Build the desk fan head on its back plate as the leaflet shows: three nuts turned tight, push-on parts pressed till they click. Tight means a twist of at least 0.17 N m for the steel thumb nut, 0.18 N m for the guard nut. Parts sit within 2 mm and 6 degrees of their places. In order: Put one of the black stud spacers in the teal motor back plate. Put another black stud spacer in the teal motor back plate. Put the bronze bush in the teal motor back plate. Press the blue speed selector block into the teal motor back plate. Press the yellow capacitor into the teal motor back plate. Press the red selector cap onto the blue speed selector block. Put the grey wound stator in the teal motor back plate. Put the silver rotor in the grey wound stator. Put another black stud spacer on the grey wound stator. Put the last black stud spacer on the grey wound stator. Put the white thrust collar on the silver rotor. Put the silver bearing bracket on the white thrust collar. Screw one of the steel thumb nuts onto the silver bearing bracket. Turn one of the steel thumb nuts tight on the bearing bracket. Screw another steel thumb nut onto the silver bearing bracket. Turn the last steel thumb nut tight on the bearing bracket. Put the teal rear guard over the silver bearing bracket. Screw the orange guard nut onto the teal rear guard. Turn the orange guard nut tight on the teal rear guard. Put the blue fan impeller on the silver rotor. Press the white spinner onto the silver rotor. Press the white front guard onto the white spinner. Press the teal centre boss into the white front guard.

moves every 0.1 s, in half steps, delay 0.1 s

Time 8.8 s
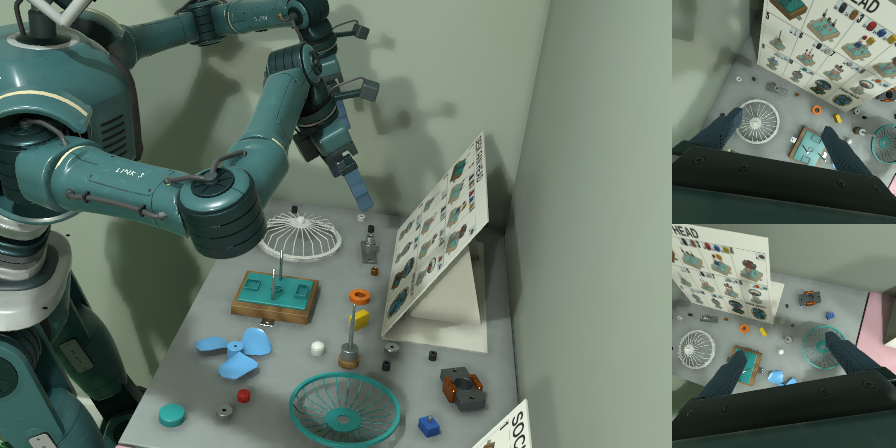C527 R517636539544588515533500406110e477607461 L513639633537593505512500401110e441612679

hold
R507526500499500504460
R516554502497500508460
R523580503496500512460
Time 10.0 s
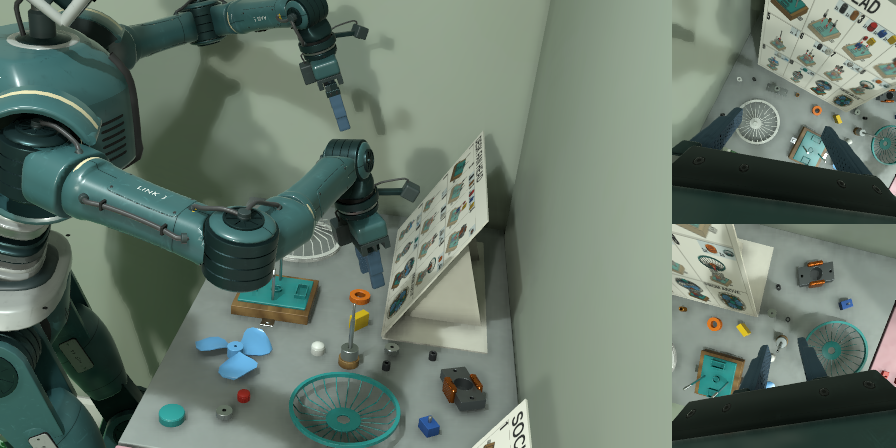C527 R529677541524597508533499406034e482624470 L513639633537593505513500401110e440612679

R528598503496498515500
R528596503496498512500
R526594502496500512500
R519578502497500508500
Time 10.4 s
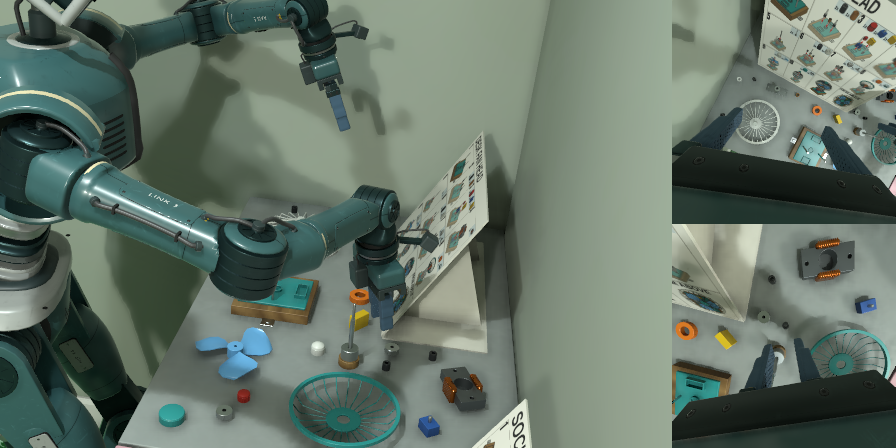C527 R535698541514599505534500406029e483633479 L513639633537593505513500401110e441612679

R512554501499500504500
R504528501499500502500 L500500500
hold
hold
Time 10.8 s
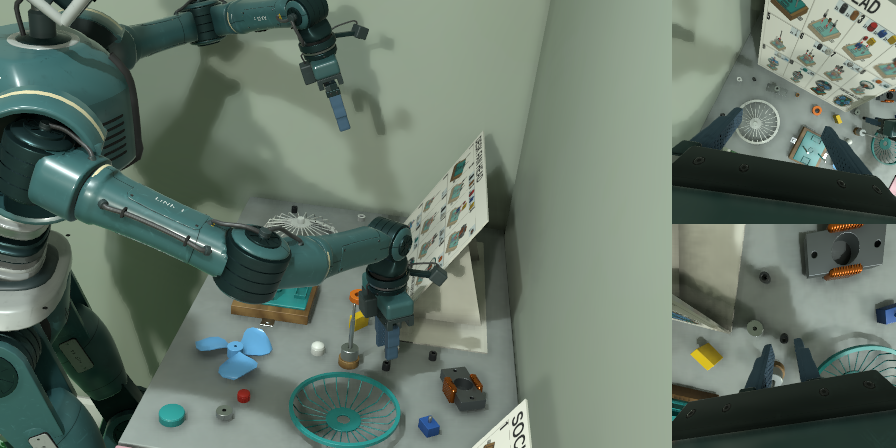C527 R537711541509600503534500406029e484638486 L513639633537593505513500401110e441612679

hold
hold
R506516499
R510534500502502501500
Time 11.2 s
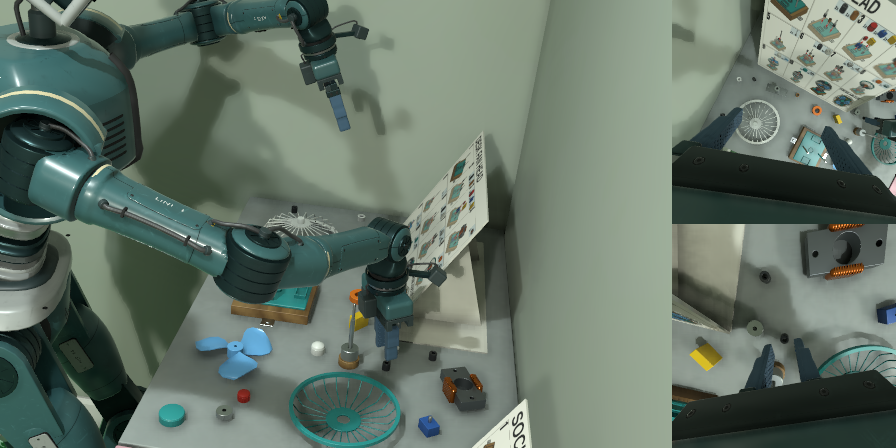C527 R538712541510599503534499406029e484639486 L513639633537593505513500401110e441612679

R507542500
R503534502
R500520500
hold
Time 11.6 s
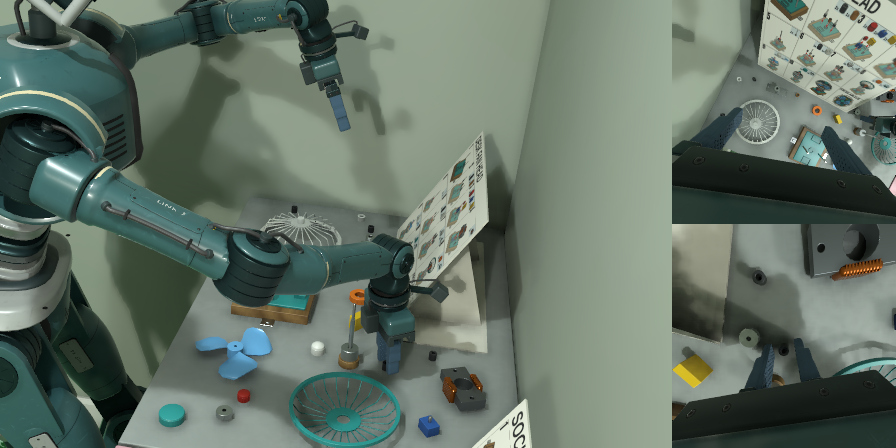C527 R539719542509600503533500406029e483642489 L513639633537593505513500401110e441612679

R500502500
R500500500500500500471
R500500500
hold
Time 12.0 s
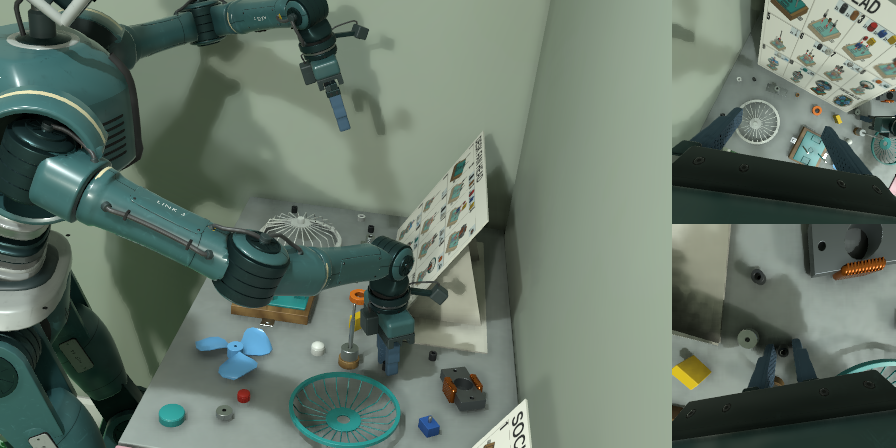C527 R539719541509600503533500406019e483642490 L513639633537593505513500401110e441612679

hold
hold
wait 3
R500492500
R500480500
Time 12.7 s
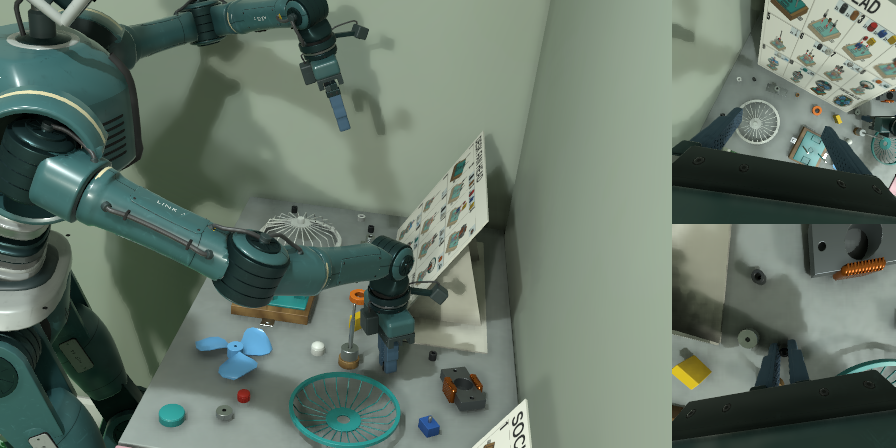C527 R539719541509600503533500406012e483642490 L513639633537593505513500401110e441612679

R500456500
R499432502
R491418506500498500500
R478418516500496500500
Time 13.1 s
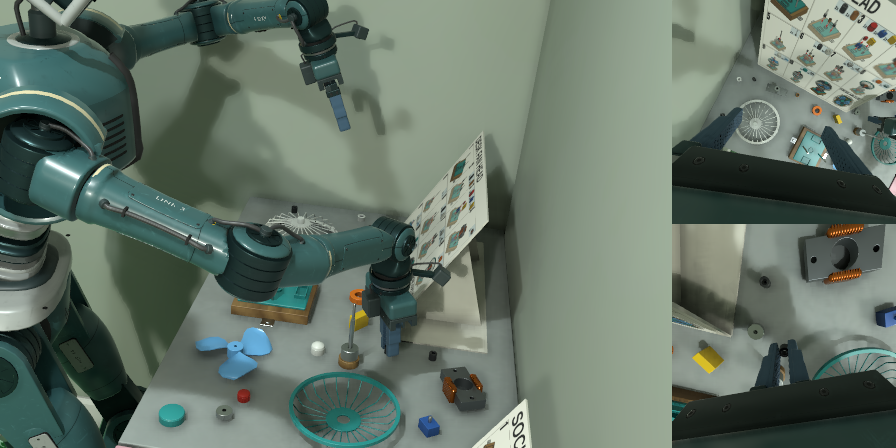C527 R538706542509599504534500406012e484636486 L513639633537593505513500401110e441612679

R460432530499494502500
R443448545499490502500
R431470550499488502500
R427482552500488500500
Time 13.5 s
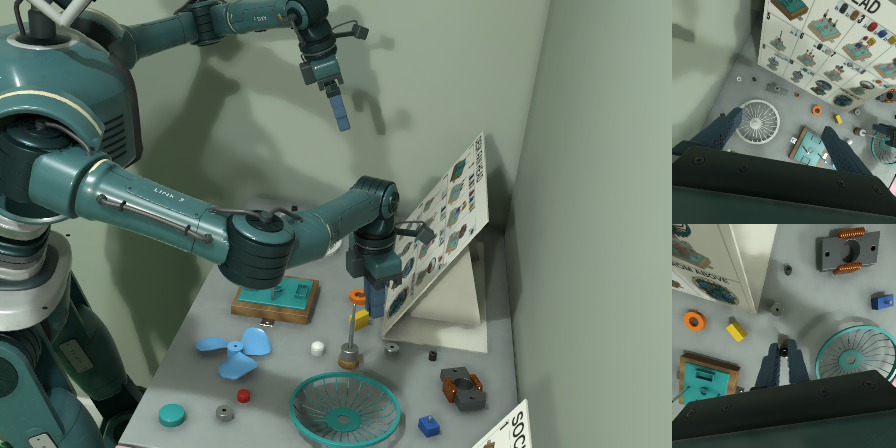C527 R527694550509600504540500408012e485631484 L513639633537593505513500401110e440612679

R426490554500488500500
R425492556500486500500
R422492559500486503500
R423492557500488503500
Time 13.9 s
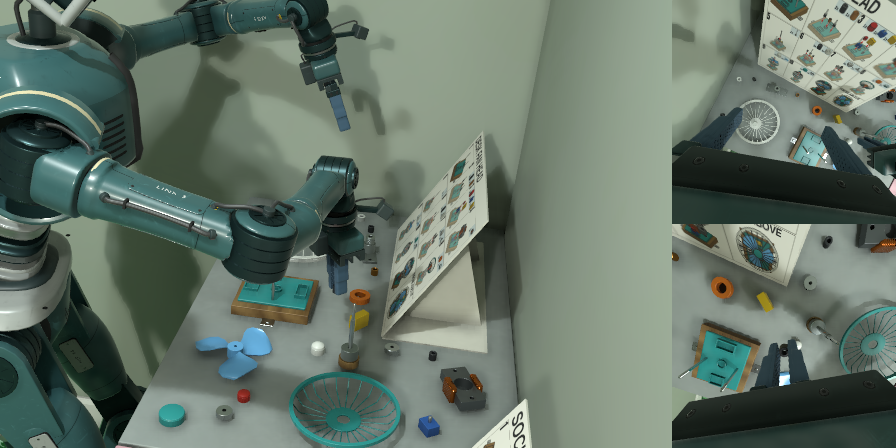C527 R513692560509599504548499412012e486631487 L513639633537593505513500401110e441612679

R423492557500488500500
R425492556500486500500
R427494555500486500500
R430500552500488500500
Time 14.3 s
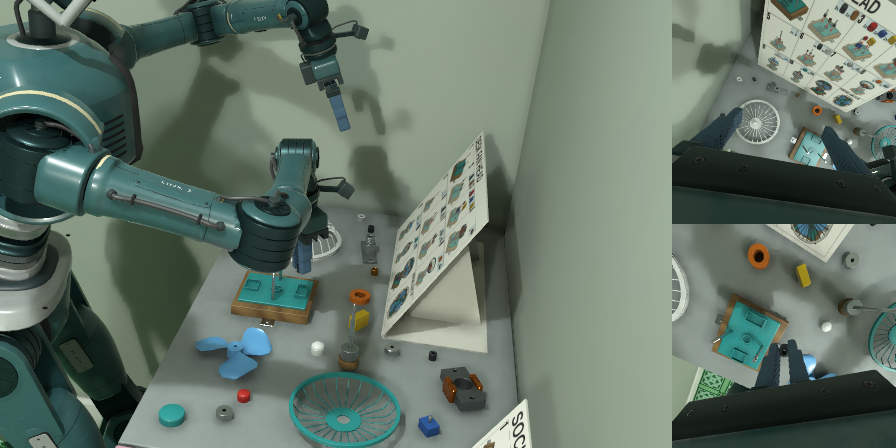C527 R497691572508600505556500417012e487632494 L513639633537593505513500401110e441612679

R443510542500492500500
R462518526502494501500
R483514512
hold
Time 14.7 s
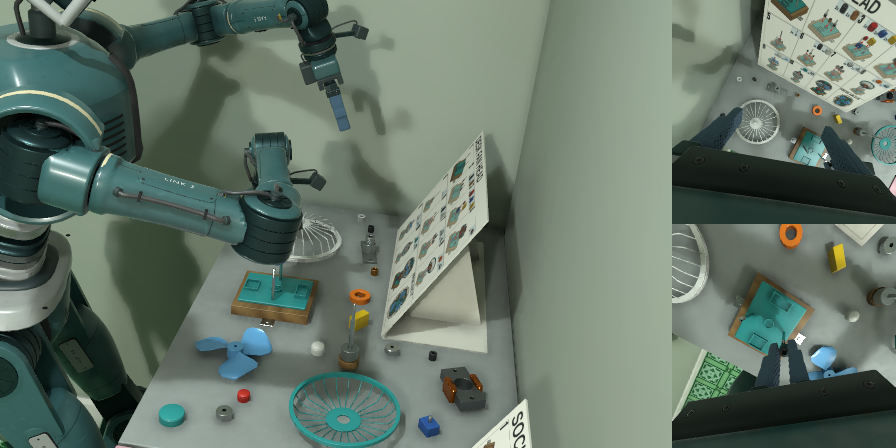C527 R487693580508600506560500420012e487633502 L513639633537593505513500401110e441612679

R500502500
hold
hold
R503504500
R503508500497500500500
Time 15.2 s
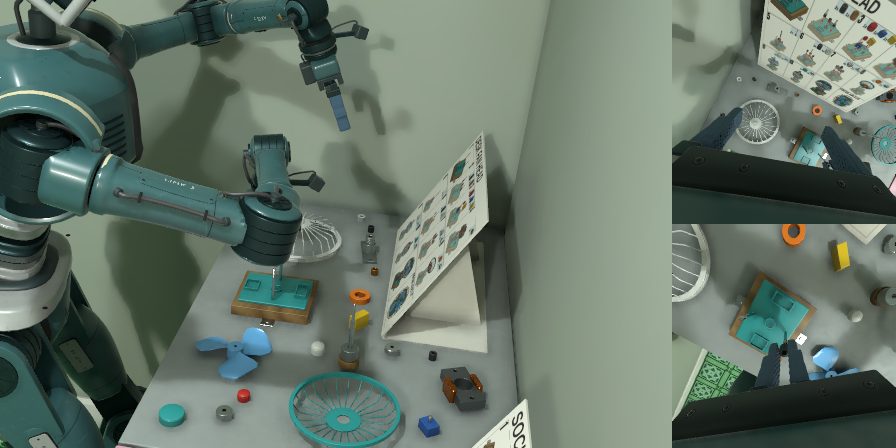C527 R487693580508600506560500420012e487634503 L513639633537593505513500401110e441612679

R503512500
R501512498
R501512498
R500512500
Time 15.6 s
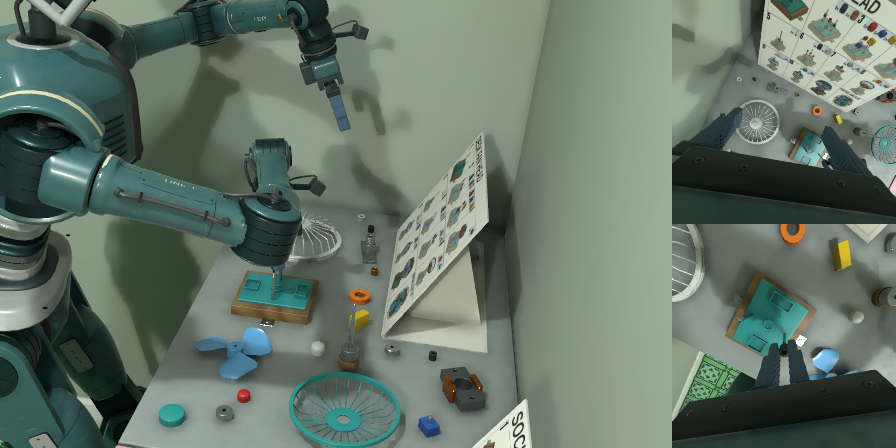C527 R487696580507600505560499420012e486635503 L513639633537593505513500401110e440612679

R500512500
R500512500
R500508500
hold
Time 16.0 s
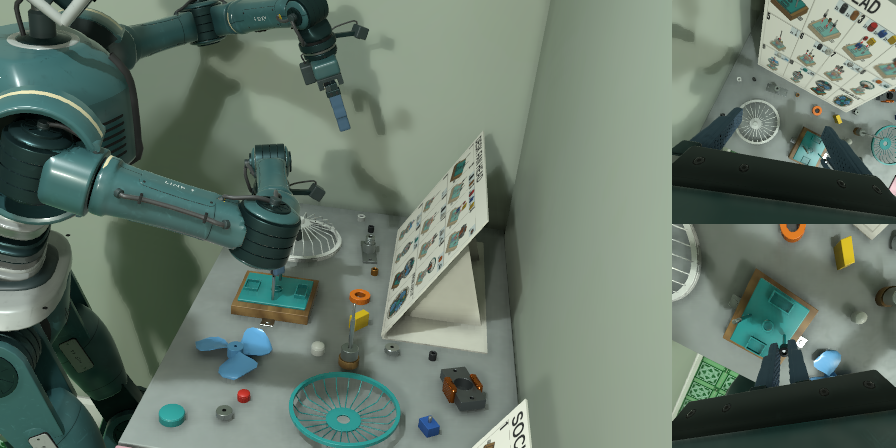C527 R487698580507600505560499420012e486636503 L513639633537593505513500401110e440612679

hold
R500522500
R500542500
R500554500
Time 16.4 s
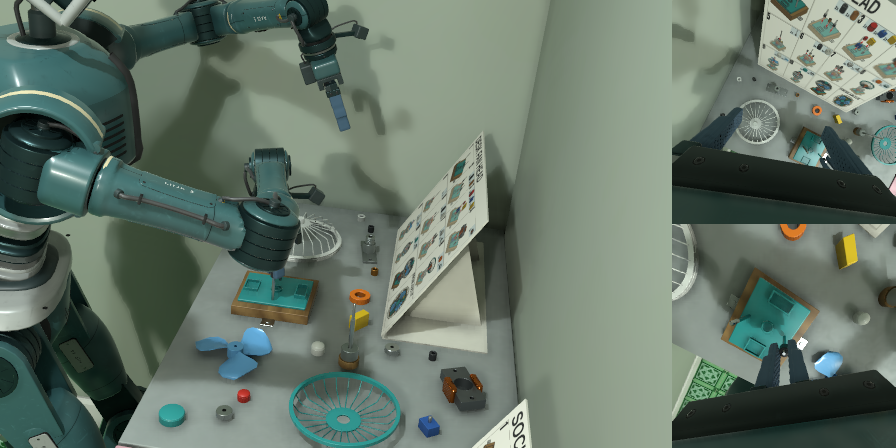C527 R487703580507600505560499420012e485638504 L513639633537593505513500401110e440612679

R502548501503500500500
R500538500
R500524500
R500518500
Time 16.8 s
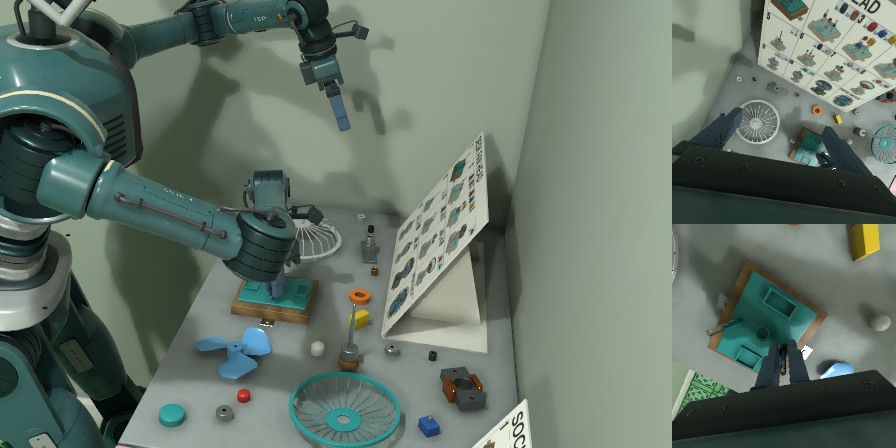C527 R487710580508600506560500420012e484641504 L513639633537593505513500401110e441612679

R500514500
hold
R500502500
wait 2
R500502500500500500515 L494520518500488503460
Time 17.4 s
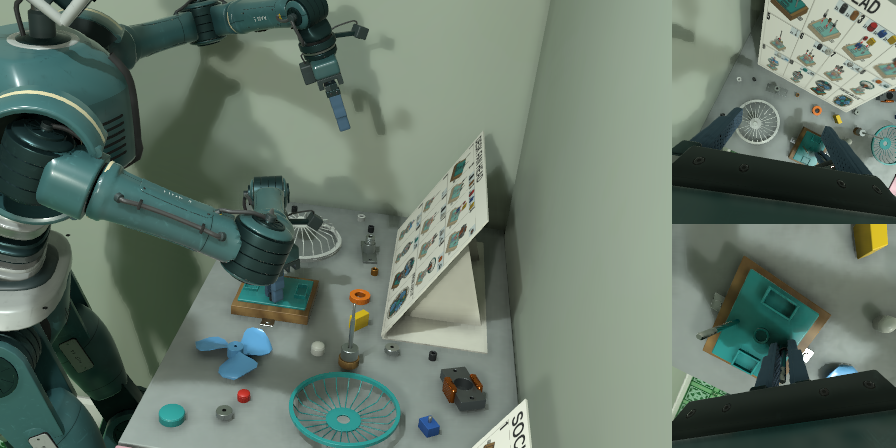C527 R487712580508600506560500420012e484643504 L513639633537593505513500401110e441612679

R500502500500500500509 L486544535500476507460
L478564551497466510460
L472576559496460512460
L471580564496456512460
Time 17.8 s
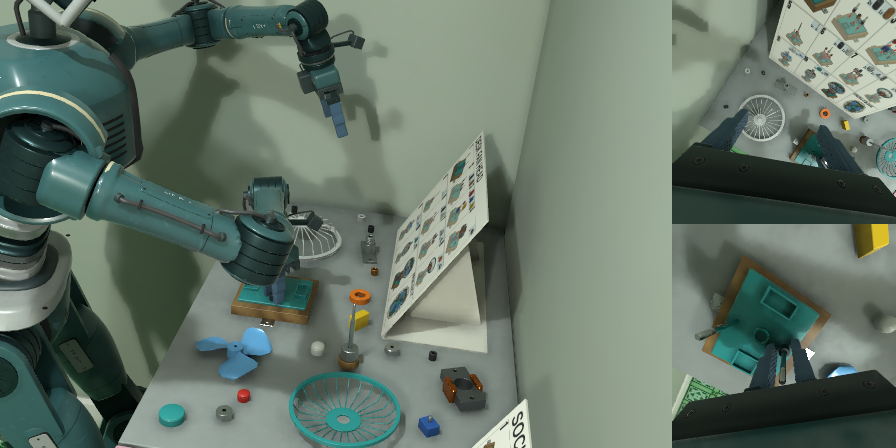C527 R487713580507600506560500420021e484643504 L511647639532594509527500404091e438615681

R500496500 L470582565496454512460
R500482500 L471580564494456511460
R500462500 L471582564494456511466
R500436500 L470582562493456510500
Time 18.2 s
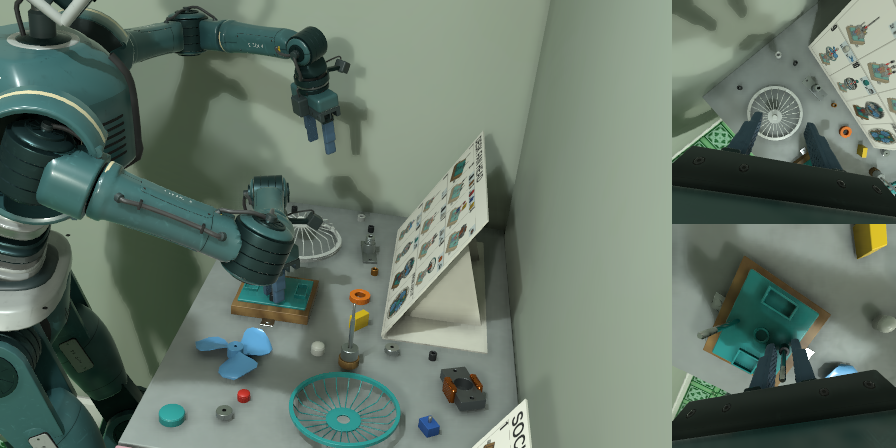C527 R487710580508600506560500420021e485641503 L504667654519597513560500420050e429621685

R501420496 L471580561491456508500
R510412477500502500500e511462473 L471578561491456508500
R518418453501502498500 L473580562491456508500
R529444426501504498500 L474580561491458506500
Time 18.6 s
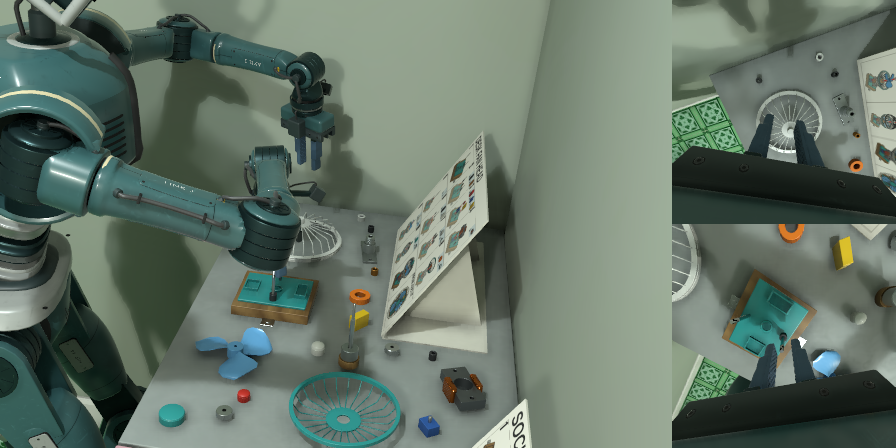C527 R488693577508599506560500420021e487633497 L498684667508599511582500443030e423626687

R536472407501504498500 L472582559489456504500
R539494399501504498500 L475580556489458504500
R541502398502506497500 L476576555490460503500
R539506399501506496500 L482564539493472502500
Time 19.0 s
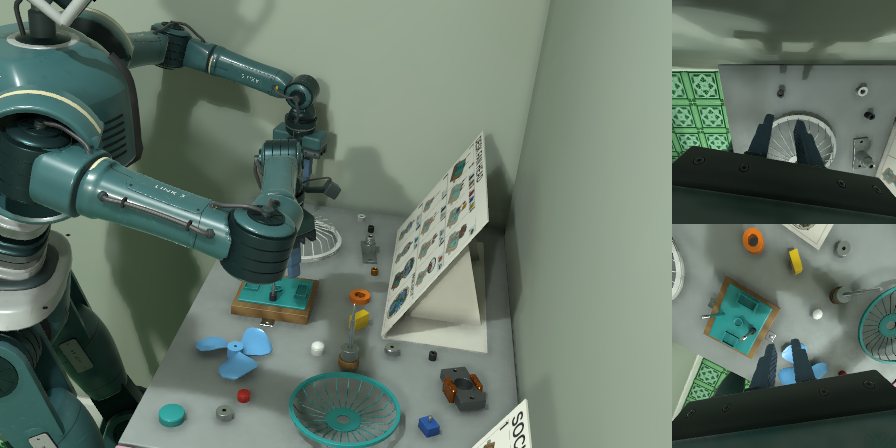C527 R495688560510599507558500418021e485630482 L494699679502600505595500468030e420629688

R541508398501506496500 L489550524496482502500
R539512396 L496528509497492500500
R536516404501504498500
R526526429501504498500
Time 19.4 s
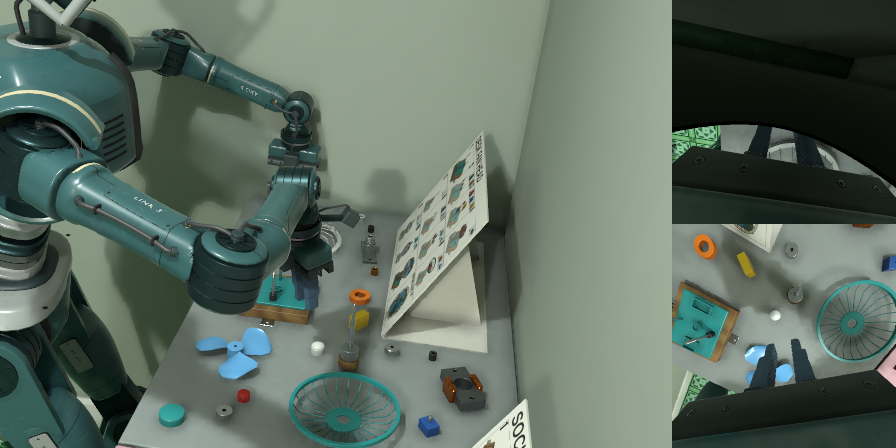C527 R503689539513599508555500416021e477629463 L491710684500600501599500483030e420632687

R518532456
R509522482
R502508494
hold
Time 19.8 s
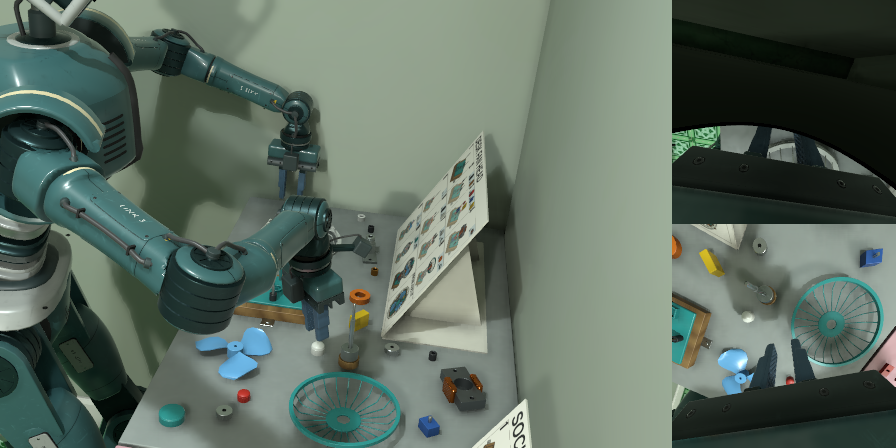C527 R507695528513599509553500415021e472630455 L491710684500600501599500483030e420632687

hold
L510518500
L516534499
L513540500
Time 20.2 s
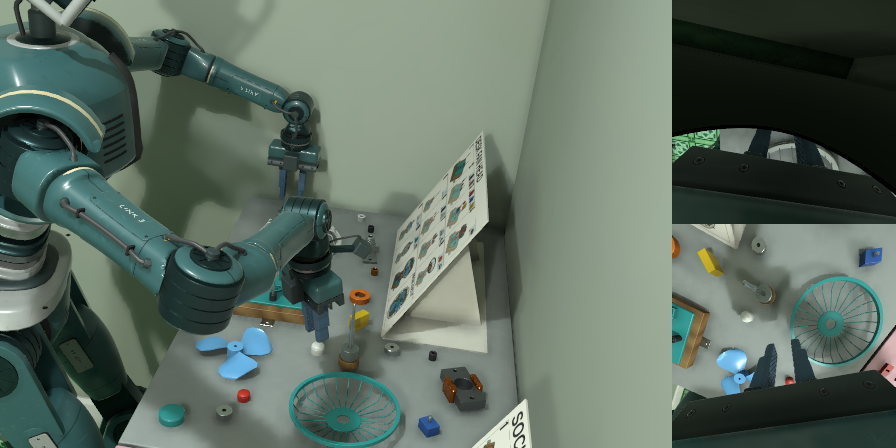C527 R507695528513599509553500415021e472630455 L492711685500600501599500483030e421633687

L507534500501500498500
L502522501
L500508500
hold
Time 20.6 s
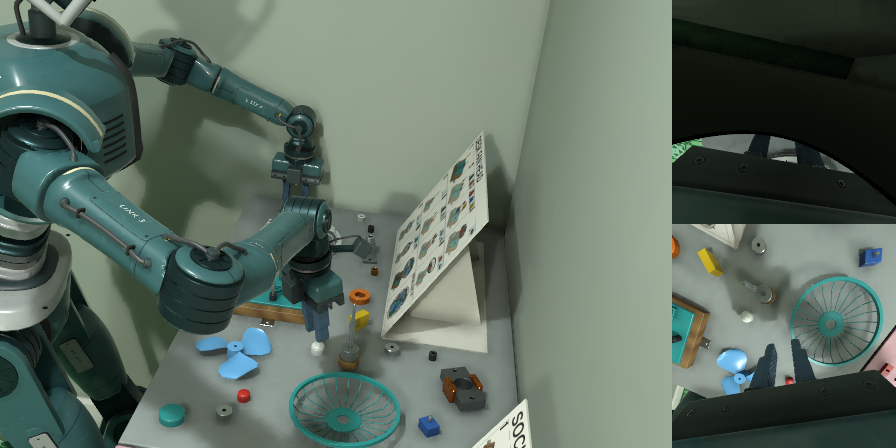C527 R507695528513599509553500415021e472630455 L494718685501600501599500483030e424636685

L500500500500500500471
L500500500
hold
hold
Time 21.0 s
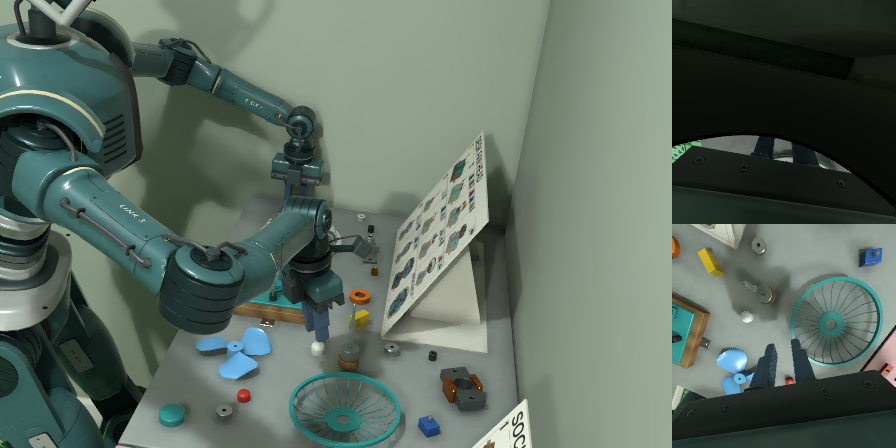C527 R507695528513599509553500415021e472630455 L494718685501600501599500483016e424636685

hold
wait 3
L500492500
L501480498
L500456493
